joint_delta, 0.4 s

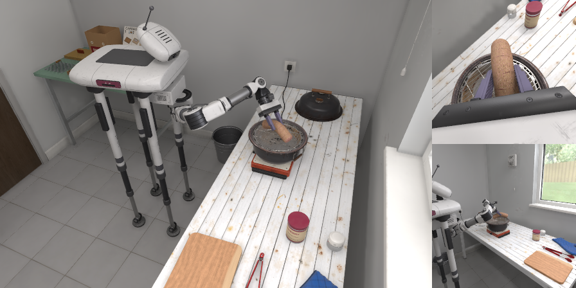R joints 61 114 -74 111 -110 100 91, 779 -107 267, 53 -51 -68, -68 -73 1, 41. Torso joints 455. Base. Camera 847 -1322 1118, -23 75 -62, 96 27 -4

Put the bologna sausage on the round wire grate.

R442501484510498499530499 B500500500
